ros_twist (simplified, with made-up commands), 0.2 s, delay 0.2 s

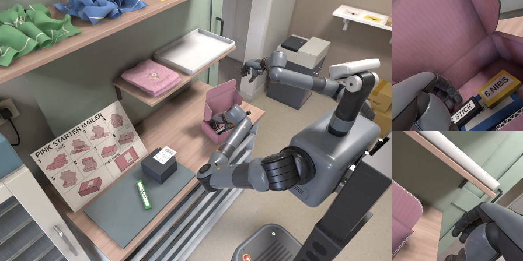R 631 -230 1096, 24 0 -97, 97 -6 24, 31, tips 17 23 124, 26 70 125, 6 70 125, -15 70 121. L 578 -12 889, 1 2 -100, -100 7 0, 53, tips 17 -9 123, 26 -78 124, 6 -79 124, -15 -78 121. Base. Camera -167 750 1933, 55 -44 -71, -62 -78 0

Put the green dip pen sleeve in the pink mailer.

right_twist: {linear: {x: 0.000, y: 0.000, z: 0.000}, angular: {x: 0.00, y: 0.00, z: 0.00}}
right_gripper: {position: 0.031}
right_thumb: {thumb_x: 0.000, thumb_y: 0.000, thumb_z: 0.000}
right_index: {index_x: 0.000, index_y: 0.000, index_z: 0.000}
right_middle: {middle_x: 0.000, middle_y: 0.000, middle_z: 0.000}
right_ring: {ring_x: 0.000, ring_y: 0.000, ring_z: 0.000}
left_twist: {linear: {x: 0.000, y: 0.000, z: 0.012}, angular: {x: 0.00, y: 0.00, z: 0.00}}
left_gripper: {position: 0.048}
left_thumb: {thumb_x: 0.000, thumb_y: 0.000, thumb_z: 0.000}
left_index: {index_x: 0.000, index_y: 0.000, index_z: 0.000}
left_middle: {middle_x: 0.000, middle_y: 0.000, middle_z: 0.000}
left_ring: {ring_x: 0.000, ring_y: 0.000, ring_z: 0.000}
cmd_vel: {linear: {x: 0.000, y: 0.000}, angular: {z: 0.00}}
